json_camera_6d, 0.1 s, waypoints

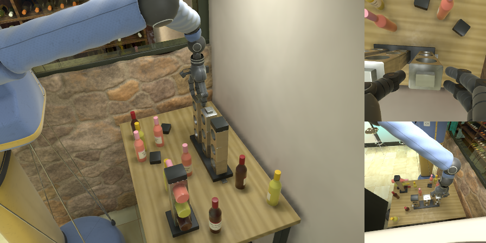R 81 -115 1322, 8 79 61, -30 -56 77, 78, tips 0 -51 176, 15 50 178, -15 49 178. Base. Camera 1010, -8 -79 -61
{"arm": {"position": [0.081, -0.115, 1.322], "rotation": [-0.950, 0.247, -0.193, -0.303, -0.559, 0.772], "gripper": 0.078, "thumb": [0.000, -0.051, 0.176], "index": [0.015, 0.050, 0.178], "middle": [-0.015, 0.049, 0.178]}, "base": [0.000, 0.000, 0.000]}

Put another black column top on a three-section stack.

{"arm": {"position": [0.078, -0.127, 1.313], "rotation": [-0.950, 0.245, -0.192, -0.301, -0.566, 0.767], "gripper": 0.079, "thumb": [0.000, -0.051, 0.176], "index": [0.015, 0.050, 0.178], "middle": [-0.015, 0.049, 0.178]}, "base": [0.000, 0.000, 0.000]}
